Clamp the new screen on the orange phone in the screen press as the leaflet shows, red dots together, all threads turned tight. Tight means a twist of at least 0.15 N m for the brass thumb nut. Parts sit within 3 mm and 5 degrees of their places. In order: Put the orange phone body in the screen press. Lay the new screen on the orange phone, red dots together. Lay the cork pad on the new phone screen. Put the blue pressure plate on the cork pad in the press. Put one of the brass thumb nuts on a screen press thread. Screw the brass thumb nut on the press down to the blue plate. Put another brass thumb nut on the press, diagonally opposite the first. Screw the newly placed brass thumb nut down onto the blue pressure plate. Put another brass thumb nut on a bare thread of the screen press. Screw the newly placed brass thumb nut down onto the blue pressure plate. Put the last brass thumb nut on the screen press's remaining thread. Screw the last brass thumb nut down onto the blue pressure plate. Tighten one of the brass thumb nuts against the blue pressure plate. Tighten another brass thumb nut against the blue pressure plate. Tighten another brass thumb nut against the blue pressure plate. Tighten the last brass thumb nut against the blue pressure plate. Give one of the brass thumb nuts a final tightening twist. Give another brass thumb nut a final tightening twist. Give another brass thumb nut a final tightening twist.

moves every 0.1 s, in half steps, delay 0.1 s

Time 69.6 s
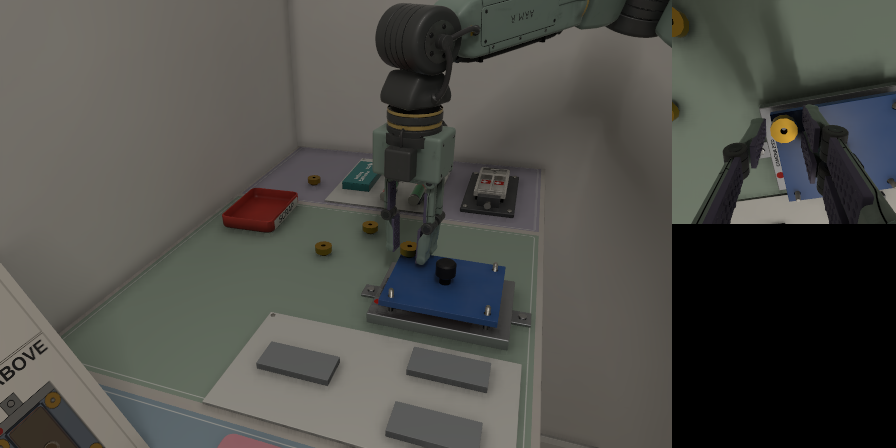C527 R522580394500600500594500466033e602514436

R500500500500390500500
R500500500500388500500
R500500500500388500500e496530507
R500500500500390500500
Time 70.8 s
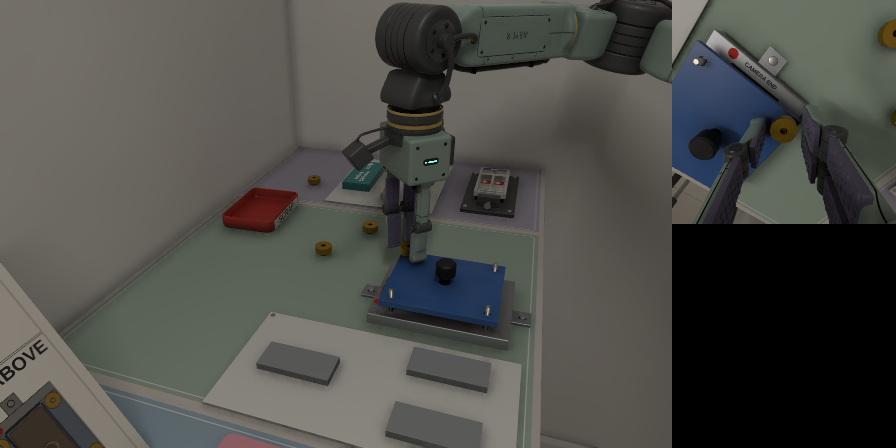C527 R522580394500600500457500590033e600526438

R500500500500388500500
R500500500500388500500
R500500500500390500500e498520501
R500500500500388500500
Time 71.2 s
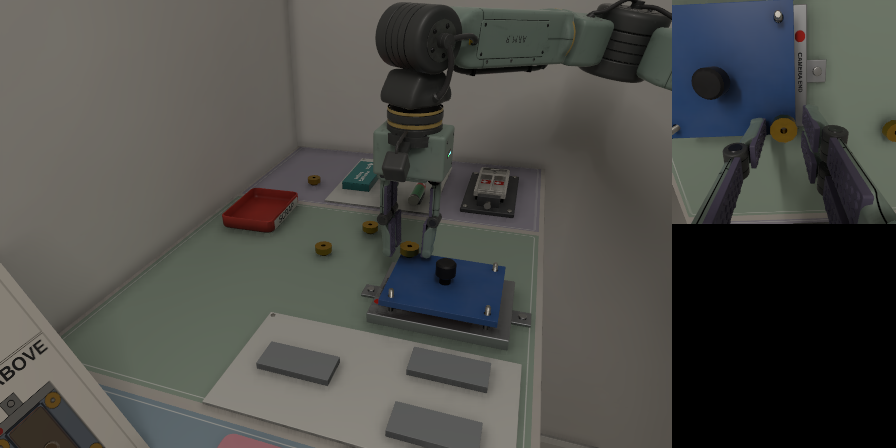C527 R522580394500600500405500530033e600529439

R500500500500388500500
R500502500500390500500
R500502500500390500500
R500500500500388500500
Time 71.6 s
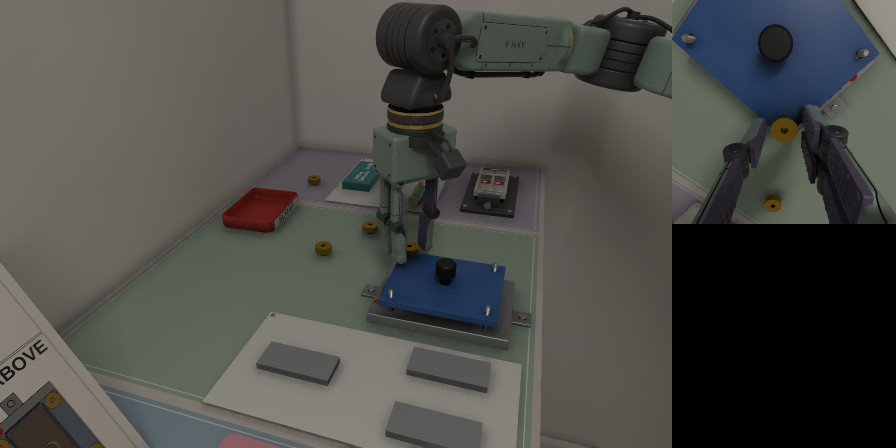C527 R522580394500600500419500442033e599533439

R500498500500408500487
R500500500500450500500
R500500500500486500500
hold
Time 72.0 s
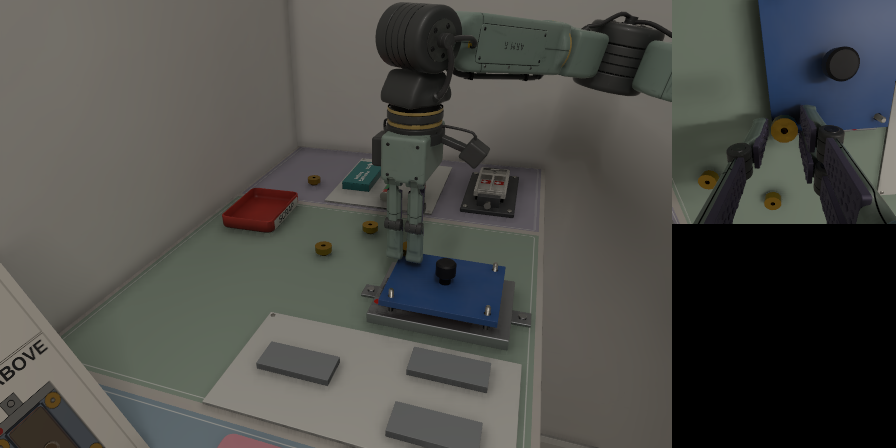C527 R522580394500600500458500409026e599533439

R500500500500522500500
R500500500500570500500
R500500500500608500496
R500500500500622500500e502494501
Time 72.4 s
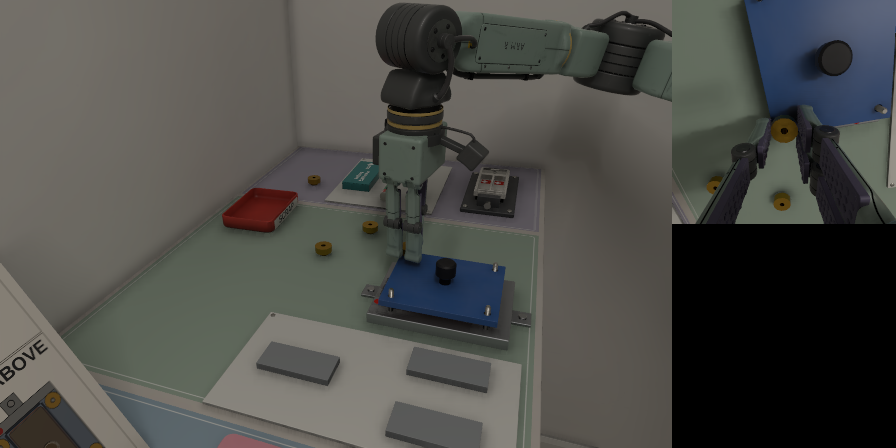C527 R522580394500600500440500420023e599533439

R500500500500622500500
R500500500500624500500
R500500500500622500500
R500500500500624500500
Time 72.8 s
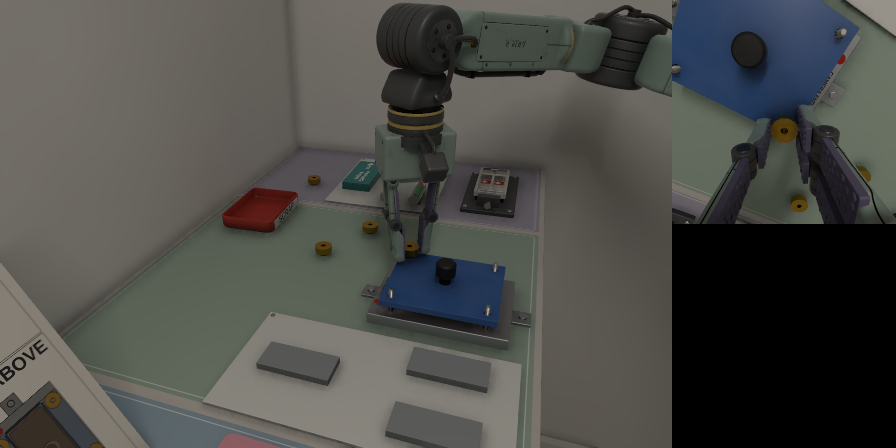C527 R522580394500600500400500509023e600530439

R500500500500622500500
R500500500501622498500
R500500500501622498500
R500500500500622500500e501488498
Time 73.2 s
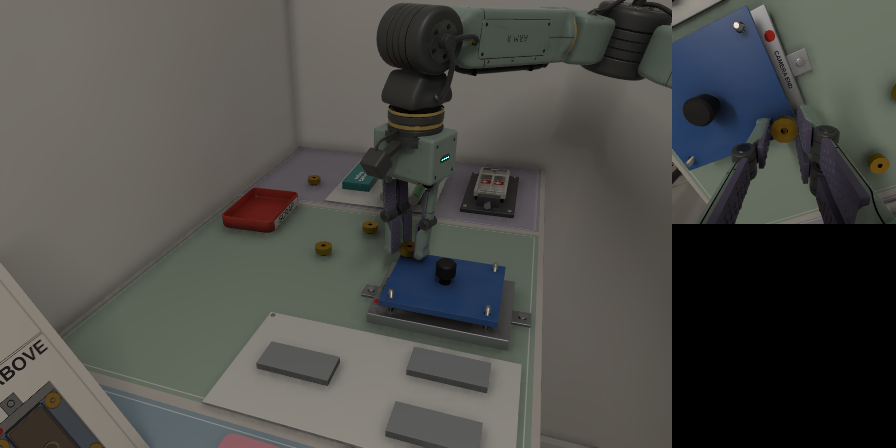C527 R522580394500600500445500583023e600526438

R500500500500622500500
R500500500500624500500
R500500500500622500500
R500500500500624500500
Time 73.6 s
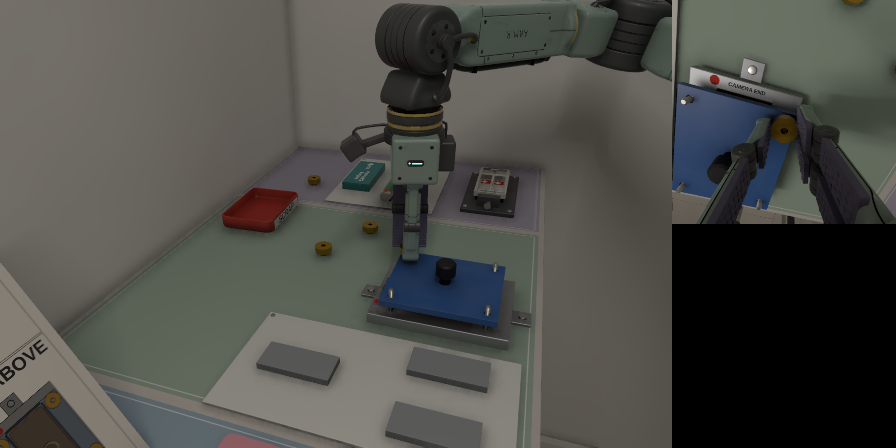C527 R522580394500600500519500598023e601524438

R500500500500620500500
R500500500500622500500
R500500500501622498500
R500500500501624498500e502478494
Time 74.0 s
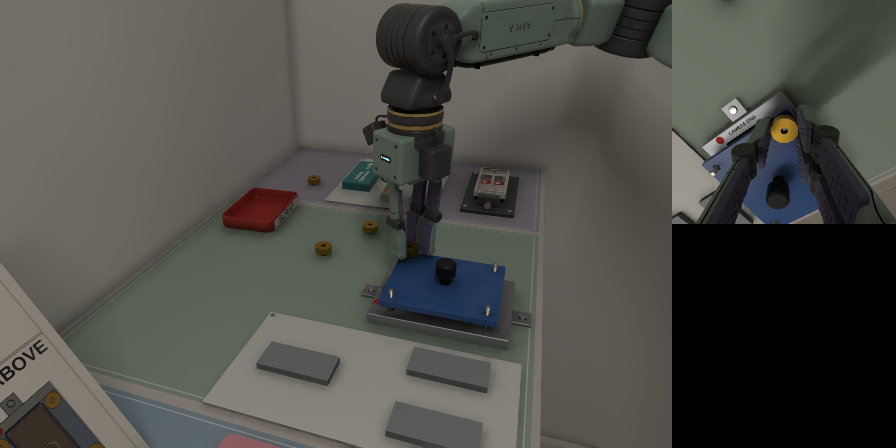C527 R522580394500600500589500547023e601519437

R500498500500622500500
R500498500500622500500
R500498500500602500500
R500498500500554500500
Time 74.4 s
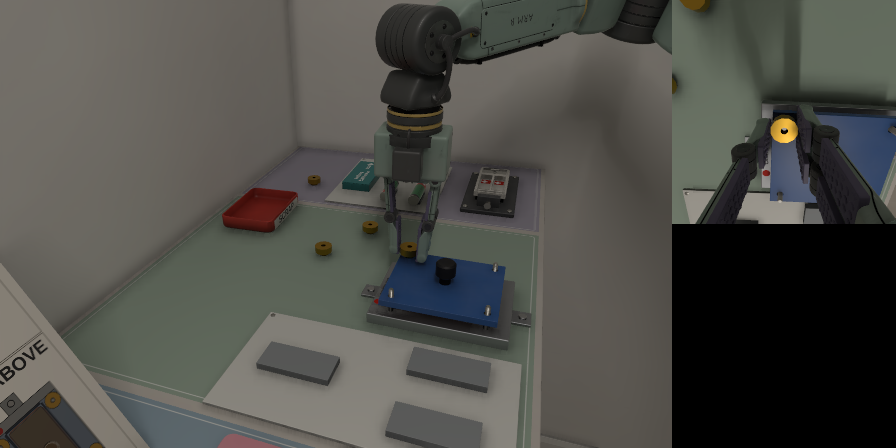C527 R522580394500600500591500459023e602513436

hold
hold
R500498500500500500510
hold
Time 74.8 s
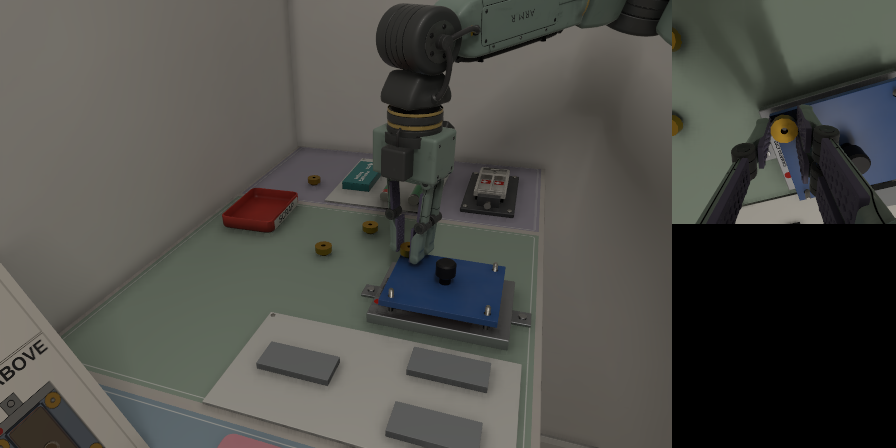C527 R522580394500600500579500439023e602511435

hold
hold
R500502500500494500500
R500500500500458500500
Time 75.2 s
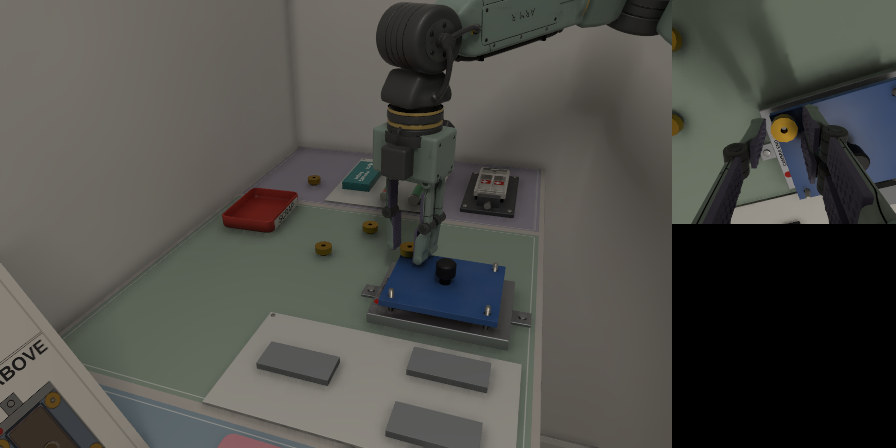C527 R522580394500600500579500439033e602511435

R500500500500416500500
R500500500500394500500e496528507
R502502501500388500500
R500500500500388500500
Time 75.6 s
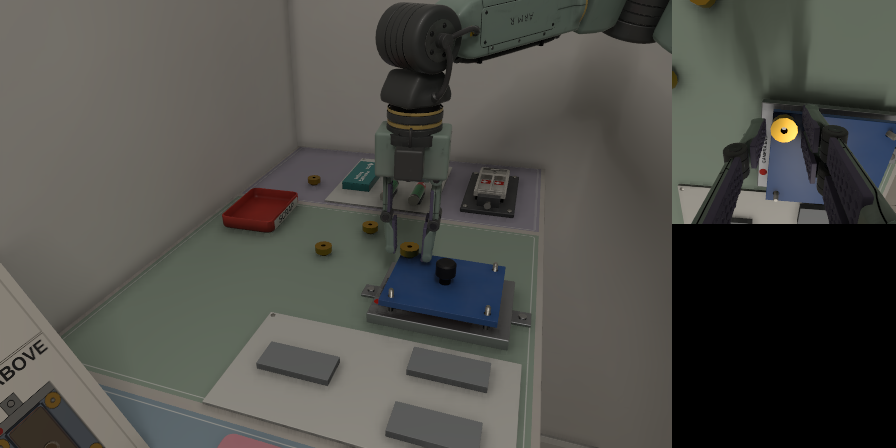C527 R522580394500600500600500495033e602516437

R500500500500388500500
R500500500502386501500
R500502500500386500500
R500500500500388500500
